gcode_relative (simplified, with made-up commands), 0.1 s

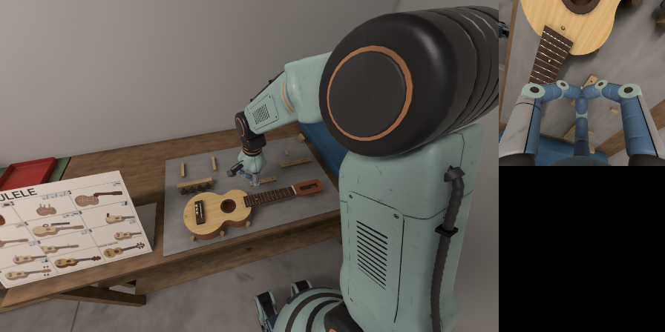R 428 80 120, 1 -1 -100, 100 1 1, 2, tips 0 -9 133, 8 5 133, -8 4 133. Base. Camera 48 190 667, 62 -16 -77, -26 -97 0

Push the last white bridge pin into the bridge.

G91 G1 X-9.9 Y25.2 Z0.1 A0.0 B0.0 C0.0 S0.0
